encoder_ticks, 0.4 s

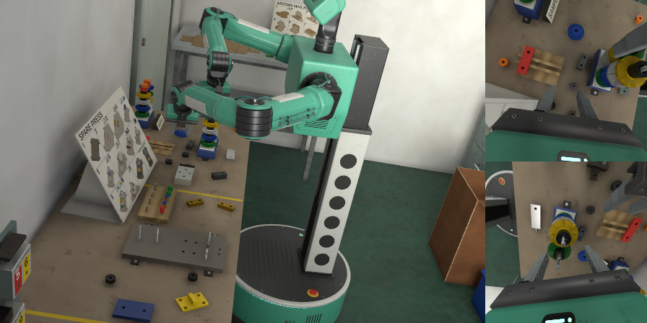R joints 102 6 -96 106 -81 90 -9, 438 70 964, 4 -12 -99, 95 31 0, 73. L joints 97 53 -105 113 -74 57 -35, 538 166 915, 2 -46 -89, -100 -4 0, 44. Torso joints 579. Base. Camera 488 2007 1771, -9 -89 -46, -99 2 15
3206,2116,955,3253,1125,3067,1943,73,3154,2655,856,3328,1202,2696,1655,44,579,0,0,2048

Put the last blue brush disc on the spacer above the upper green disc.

3174,2240,970,3341,1106,2989,2045,73,3179,2447,812,3141,1173,2803,1655,44,579,0,0,2048
